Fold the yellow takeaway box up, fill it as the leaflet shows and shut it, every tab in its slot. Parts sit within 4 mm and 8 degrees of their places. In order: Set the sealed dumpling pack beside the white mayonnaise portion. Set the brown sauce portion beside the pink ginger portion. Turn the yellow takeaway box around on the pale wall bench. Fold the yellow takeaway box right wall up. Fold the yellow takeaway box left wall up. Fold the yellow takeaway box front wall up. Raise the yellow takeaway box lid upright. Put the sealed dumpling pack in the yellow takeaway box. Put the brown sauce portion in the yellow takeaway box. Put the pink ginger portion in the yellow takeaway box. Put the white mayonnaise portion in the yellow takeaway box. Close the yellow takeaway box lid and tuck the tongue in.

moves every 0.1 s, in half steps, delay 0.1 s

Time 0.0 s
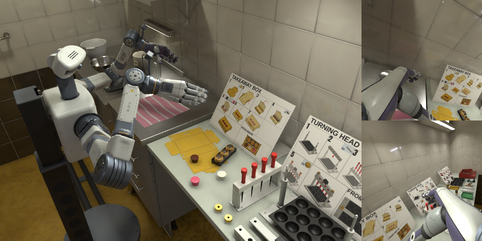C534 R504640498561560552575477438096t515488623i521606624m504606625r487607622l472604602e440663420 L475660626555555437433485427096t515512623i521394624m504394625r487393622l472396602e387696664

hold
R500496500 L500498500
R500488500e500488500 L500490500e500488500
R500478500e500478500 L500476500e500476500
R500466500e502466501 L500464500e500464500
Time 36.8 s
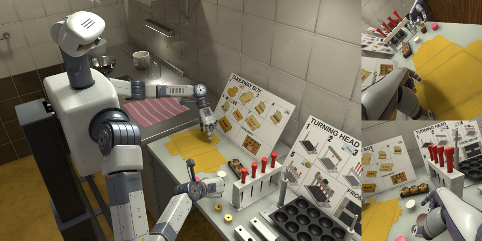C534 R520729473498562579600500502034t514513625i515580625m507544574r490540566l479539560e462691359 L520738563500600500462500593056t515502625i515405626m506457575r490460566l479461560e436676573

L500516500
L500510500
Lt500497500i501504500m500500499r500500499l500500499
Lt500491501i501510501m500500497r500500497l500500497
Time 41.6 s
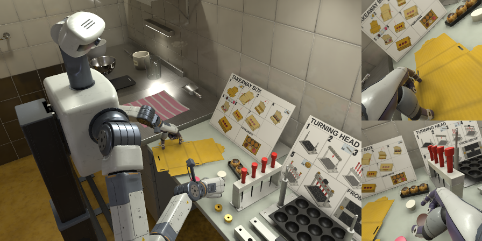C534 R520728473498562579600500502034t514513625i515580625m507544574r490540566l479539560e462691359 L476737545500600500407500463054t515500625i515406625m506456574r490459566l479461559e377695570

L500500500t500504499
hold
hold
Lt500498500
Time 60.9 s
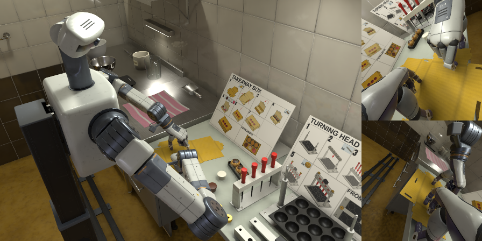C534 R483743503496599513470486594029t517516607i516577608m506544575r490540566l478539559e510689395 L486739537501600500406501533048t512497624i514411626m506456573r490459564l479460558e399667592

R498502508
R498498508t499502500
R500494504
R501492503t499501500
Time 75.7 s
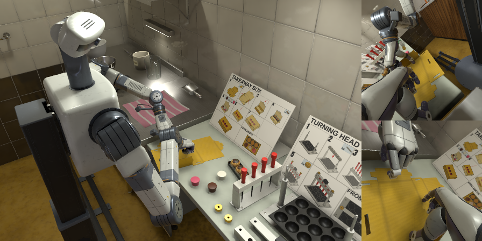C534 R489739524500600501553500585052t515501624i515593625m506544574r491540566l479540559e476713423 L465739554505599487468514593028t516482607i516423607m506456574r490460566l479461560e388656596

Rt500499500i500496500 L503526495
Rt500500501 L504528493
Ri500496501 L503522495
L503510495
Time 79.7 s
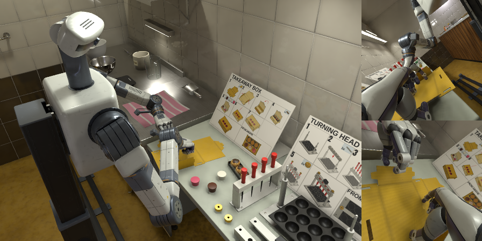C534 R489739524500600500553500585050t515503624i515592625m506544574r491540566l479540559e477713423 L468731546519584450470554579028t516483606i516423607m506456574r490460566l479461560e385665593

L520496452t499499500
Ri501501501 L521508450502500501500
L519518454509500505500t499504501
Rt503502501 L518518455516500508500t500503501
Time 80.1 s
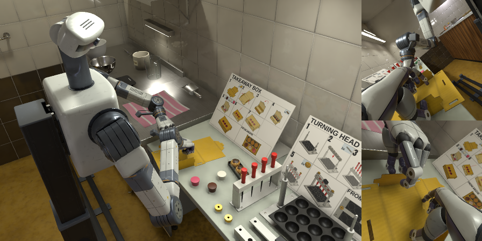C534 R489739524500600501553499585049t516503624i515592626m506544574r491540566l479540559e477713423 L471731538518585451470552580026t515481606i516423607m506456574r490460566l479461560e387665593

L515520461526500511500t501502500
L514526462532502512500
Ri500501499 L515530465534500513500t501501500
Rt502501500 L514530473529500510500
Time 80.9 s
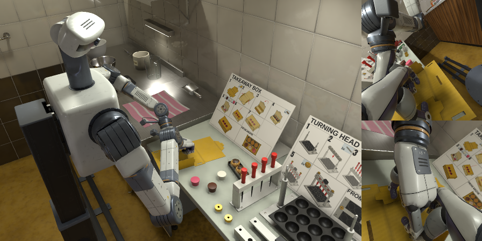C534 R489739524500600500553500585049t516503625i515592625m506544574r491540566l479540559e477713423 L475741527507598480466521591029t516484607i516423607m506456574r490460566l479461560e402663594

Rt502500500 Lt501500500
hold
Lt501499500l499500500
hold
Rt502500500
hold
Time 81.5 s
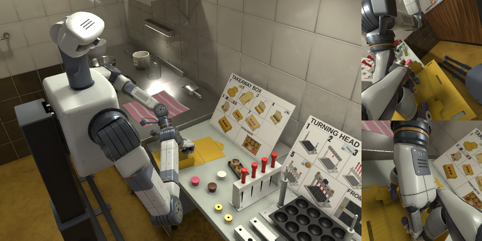C534 R489739524499600501553500585050t516503624i515591625m506544574r491540566l479540559e477713423 L475741527508598481466521592028t517483607i516423607m506456574r490460566l479461560e402662594

Rt503499500i501500500 Ll501500500
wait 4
Rt502499501 L498494504492502498500t499500499
L495476513482502495500
L492462529473500491500
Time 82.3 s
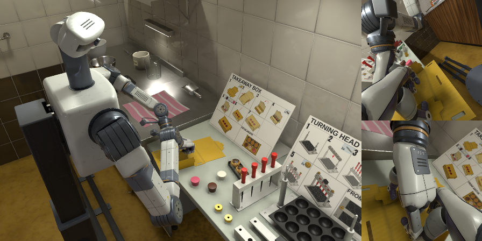C534 R489739524499600501553500585050t516503625i516591625m506544574r491540566l479540559e477713423 L475739528509597476467525591027t516482606i516423607m506456574r490460566l479461560e400663594

Ri500500501 L486462538465500489500t500501500
L484468541463500488500
L485474544462500487500
Rt502498500i500501500 L487482543472500488500
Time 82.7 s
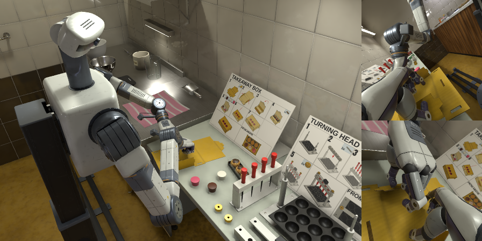C534 R489739524500600501553500585049t516503625i515591626m506544574r491540566l479540559e477713423 L472733533515589458469545584028t516483606i516423607m506456574r490460566l479461560e392665593

Rt502498499 L489490539483500494500
Ri500501499 L493486528493500496500
Rt502498499 L495474513e492482507
L500458504e490472511
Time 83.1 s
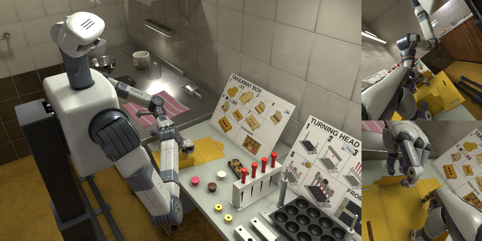C534 R489739524500600501553499585050t516502624i515591625m506544574r491540566l479540559e476713423 L470728539519584449471555578028t516483606i516423607m506456574r490460566l479461560e386666593

Rt502498500i500501500 L502446501
L502456501
L500478500
hold
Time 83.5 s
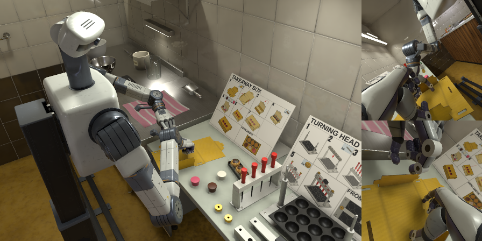C534 R489739524500600501553499585050t516503624i515591625m506544574r491540566l479540559e477713423 L470720539519584449471555579028t516483606i516423607m506456574r490460566l479461560e384661594

Ri501501500
hold
hold
L483508507502486501500
L465518512505470503500
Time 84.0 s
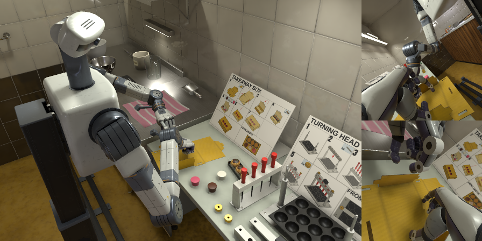C534 R489739524500600501553499585050t516502624i515591625m506544574r491540566l479540559e476713423 L470720539519584449471555578028t516483606i516423607m506456574r490460566l479461560e384661594

L454522511506462505500
L456524503506462505500
L463524493505462503500
L469524486505462503500e438490485
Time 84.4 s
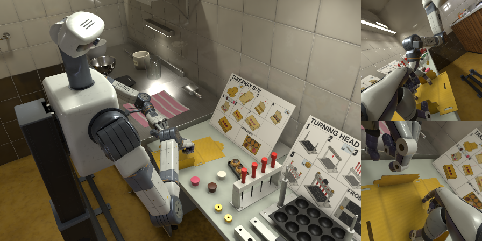C534 R489739524500600501553500585050t516502624i515591625m506544574r491540566l479540559e477713423 L462725541528586458451550571028t516483606i516423607m506456574r490460566l479461560e372657593

L472524479504460504500e444496483
Rt502499501 L476522472506462505500e455502482
L481522466506462505500e466508483
L489522461504462504500e475518483
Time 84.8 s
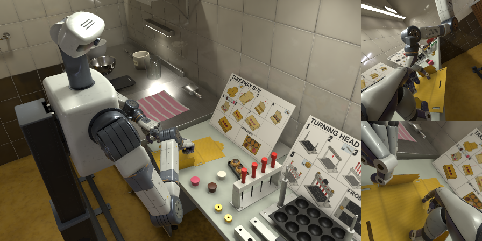C534 R489739524500600500553500585050t516503625i515592625m506544574r491540566l479540559e477713423 L457730536535589471430546555028t516483606i516423607m506456574r490460566l479461560e360656590

L495524457504460506500e488526485
L502524452504462506500e507534490
L514524442502468505500e530546495
L522524439503476504500
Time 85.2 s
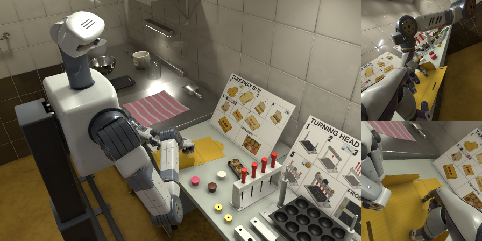C534 R489739524499600500553500585050t516503625i515592625m506544574r491540566l479540559e477713423 L457734527538591482417542537028t516483606i516423607m506456574r490460566l479461560e360663588

Rt502498499 L517518457
Ri500500501 L508508479
Rt502498499
hold
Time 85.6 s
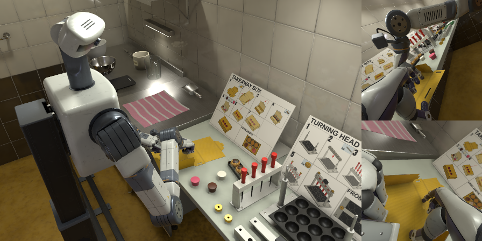C534 R489739524500600501553499585051t516502624i515592626m506544574r491540566l479540559e476713423 L459737521538591485415541533028t516483606i516423607m506456574r490460566l479461560e364668587

hold
hold
hold
Ri500500499 L503502504500498500500
L504502504
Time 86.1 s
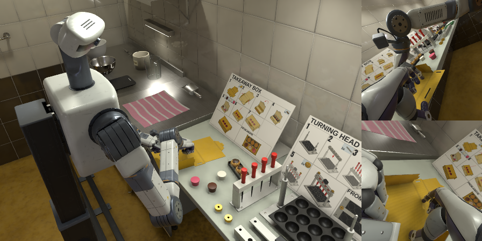C534 R489739524500600501553499585051t516502624i515592626m506544574r491540566l479540559e476713422 L459737521538591485415541533028t516483606i516423607m506456574r490460566l479461560e364668587

hold
Rt501500501
hold
Ri500499500
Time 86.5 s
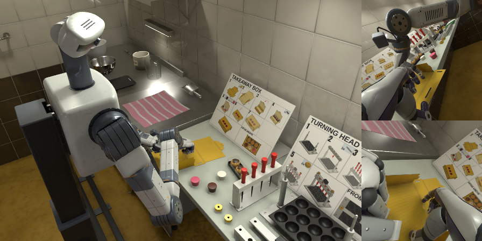C534 R489739524500600501553500585051t516502624i515592625m506544574r491540566l479540559e477713423 L460737522538591485414541532028t516483606i516423607m506456574r490460566l479461560e365669587

L500512500
L500536500
Rt501500500 L500548500
L504542502
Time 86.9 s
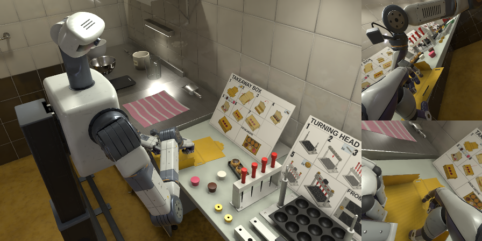C534 R489739524499600500553500585051t516502625i515592625m506544574r491540566l479540559e477713423 L460742521538591485414541532028t516483606i516423607m506456574r490460566l479461560e364672585

Ri500499501 L509526505
Rt501501500 L518510509
L521498508
Ri501498500 L518492509
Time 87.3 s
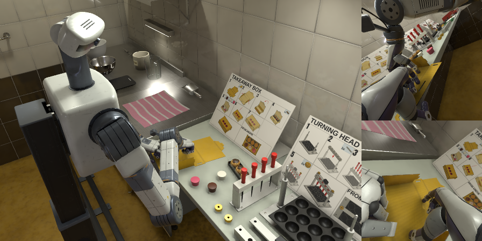C534 R489739524500600501553500585051t516502625i515592626m506544574r491540566l479540559e476713423 L462745523538591485415541532028t516483606i516423607m506456574r490460566l479461560e366674584

L513490506
L507486504
L508482502501500503500
L510478503504500511500
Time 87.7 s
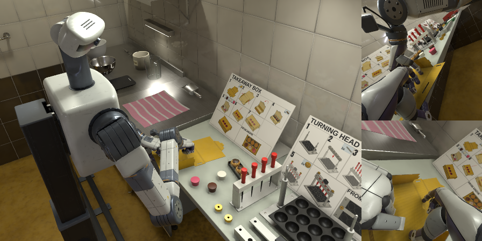C534 R489739524500600501553500585051t516502624i515592625m506544574r491540566l479540559e476713423 L464742523537592485414540532028t516483607i516423607m506456574r490460566l479461560e368672586

L512478504505500516500
L513480502507502517500t500499500e562460533
L513482500507502517500t499499500e579448538
L514484503505502516500e599434539
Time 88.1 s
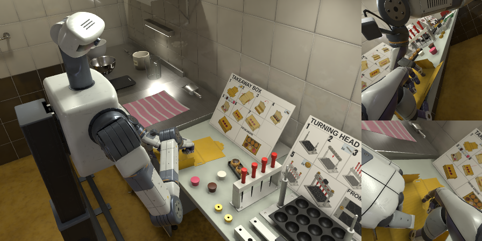C534 R489739524500600501553500585051t516502624i515592625m506544574r491540566l479540559e476713423 L466739523528595489411530534028t516483607i516423607m506456574r490460566l479461560e379665592

Rt501502500i501497501 L516484504505500516500e613422534
L517486506504500513500t500499499e613416525
L521484511504500509500e593426516
L522484513e561444508
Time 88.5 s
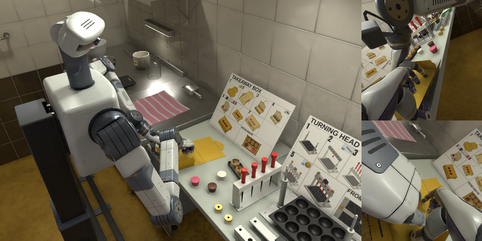C534 R489739524500600501553499585051t516502624i515592626m506544574r491540566l479540559e476713423 L468736525520598492409522535028t516483607i516423607m506456574r490460566l479461560e399651598

L521486511e541462503
Ri500497500 L522488509t499499499i499499500e534472499
L523490507
L521492506i499496500
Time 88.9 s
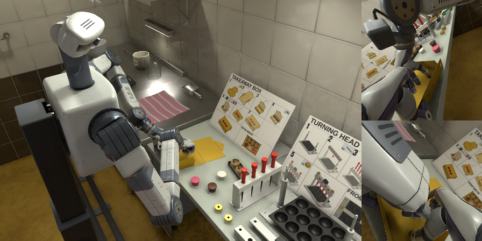C534 R490739524499600501553500585051t517502624i516591625m506544574r491540566l479540559e477713422 L471734527520598492409521535025t517482606i517427607m506456574r490460566l479461560e404645598

L520494505i499495500
Ri499497500 L517496502i499494500
Rt499502500 L513496500
Lt498500499i499495500
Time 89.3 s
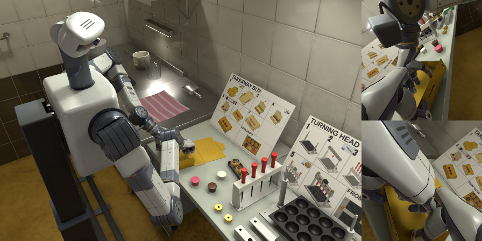C534 R489739524499600501553500585049t516503624i514591625m506544574r491540566l479540559e477713422 L473734527519598492409521535027t517482606i516424607m506456574r490460566l479461560e406645598

L502498496
Ri501498501 L495498493
L487500491t498500500
Rt501500501 L483504489i499498500
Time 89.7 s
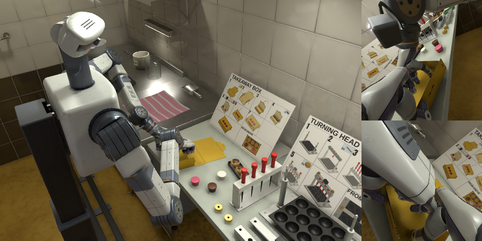C534 R489739524499600502553499585048t515504624i514591626m506544574r491540566l479540559e476713422 L472734527519598492408521534028t515482606i516422608m506456574r490460566l479461560e405645598

L479506487t501501500
Ri502498500 L480508486i499500500
Ri501499500 Li500501500
Rt502499500 Li500501500
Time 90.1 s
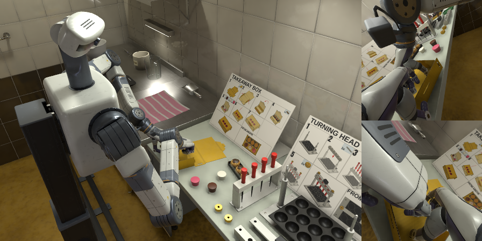C534 R489739524499600501553499585048t515504625i515590626m506544574r491540566l479540559e477713422 L469735526519598492408521534028t516482606i516421608m506456574r490460566l479461560e403647598

Rt503499500 Li500501500
Rt503498500i501500500 Li500501500
Ri500501500 Li500501500
L504480513t501495500i501505500
Rt502498500i500502500 L511448539i501505500e490428511
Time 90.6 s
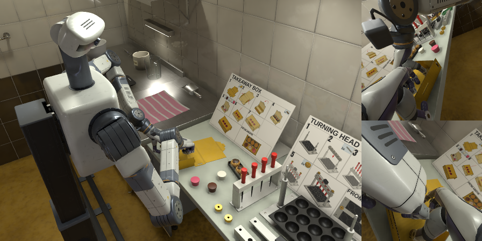C534 R489739524500600501553499585048t516503625i515589626m506544574r491540566l479540559e477713422 L469734526519598492409521535026t516482606i516424608m506456574r490460566l479461560e403646598

L537436559t500497500i500503499m500500499r500500499e512398508
Rt502497500 L565448566t500492498i501508497m500500497r500500498l500500498e539400497
R496504498497504501500 L590472561501502503500t500500499i501504499m500500499r500500499l500500499e562426489
R493490501497508501500i500503499 L604488555501504503500t500494498i501509497m500500498r500499498l500500498e569454483
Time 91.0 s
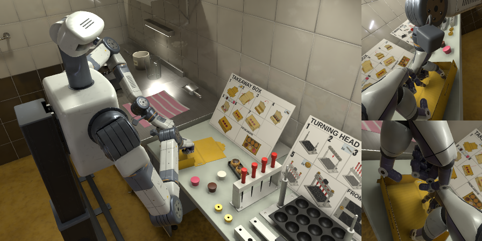C534 R489739524500600501553500585048t515503625i515590626m506544574r491540566l479540559e477713423 L477724536520598492409521535016t516475605i517431606m506456573r490460565l479461559e405631599

R482466504496518503500 L604500546504512502500t500503501i499496502m500500502r500500501l500500501e576472478
R470442512494528504500t499501500 L596504537505522503500e573486476
R460428513493536505500t498501500i500499500 L587510528509532505500i499494502e568498476
R457426514493538505500e468494580 L580512524509536505500e555518481
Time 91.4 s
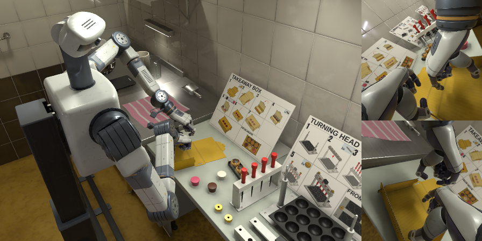C534 R484730525497600497567504574051t516501625i515592625m506544574r491540566l479540559e471714432 L499725545516599493414517548019t516477606i517429608m506456574r491460566l479461559e422625594

R460444513493538505500e485486571 L580514520510538503500e547540483
R467476512493538505500e496486556 L579518517513538502500e537562485
R475524510496532504500e513490527 L578520515513538502500e537576480
R483568507496522503500e529494497 L578520515513540502500e542582474
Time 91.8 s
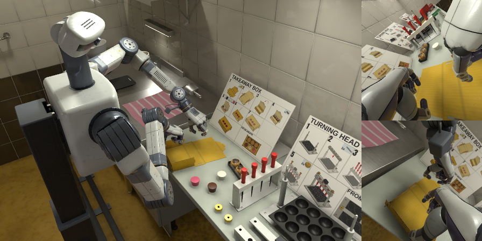C534 R477724527493600495581509557051t515502625i515591625m506544574r491540566l479540559e469712441 L512728549513599496427512567020t516477606i517428607m506456574r491460566l479461559e429631592

R493574501498512504500e524498483 L575520511511538501500e550574463
R498544499499504502500 L571522507512538499500
L566522502512538499500
L562520498513538497500
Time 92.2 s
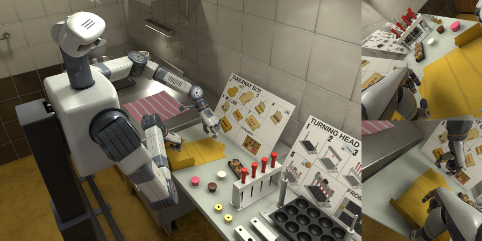C534 R476734528491599495585510551051t515502625i515591625m506544574r491540566l479540559e472712440 L528732551511599501450505586020t516477606i517428607m506456574r491460566l479461559e442648582

R500500500 L564522488510534498500
L573526476508526497500
L560524474505516498500
hold
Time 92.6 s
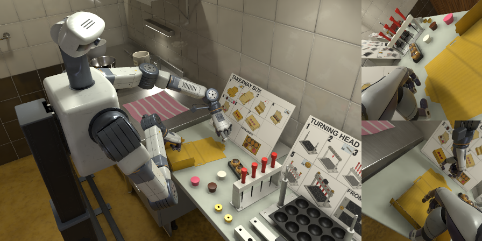C534 R476734528491599495585510551051t515502625i515591625m506544574r491540566l479540559e472712440 L540736548513599503466501594020t516477606i517428607m506456574r491460566l479461559e453655570

L507504499
hold
hold
hold
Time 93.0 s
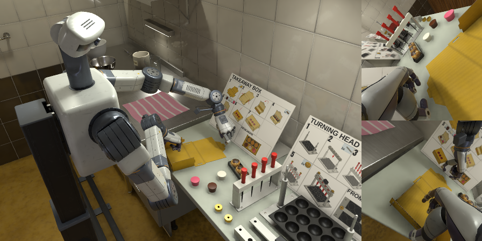C534 R476734528491599495585510551051t515502625i515591625m506544574r491540566l479540559e472712440 L542737547513599504468500595020t516477606i517428607m506456574r491460566l479461559e457657564

hold
L501498498
R500500500 L499498497
hold
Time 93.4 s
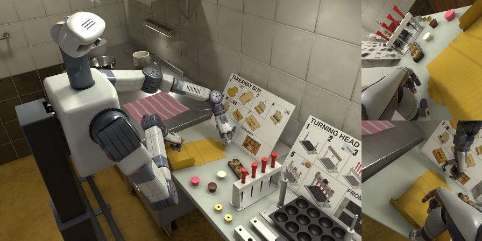C534 R476734528491599495585510551051t515502625i515591625m506544574r491540566l479540559e472712440 L542737547513599504468500595020t516477606i517428607m506456574r491460566l479461559e457657564

hold
hold
R503514499 L502522501
R503526499 L501540503
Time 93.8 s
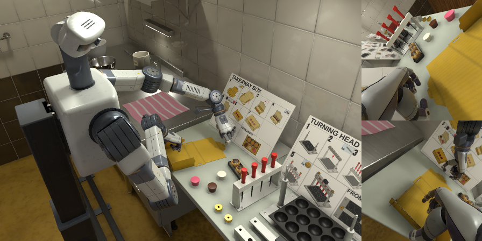C534 R476735528491599495585510551051t515502625i515591625m506544574r491540566l479540559e472712440 L542738547514599504467500595020t516477606i517428607m506456574r491460566l479461559e457658563

R501530498 L500544500
R501524498 L500530500
hold
R499514497 L500506500
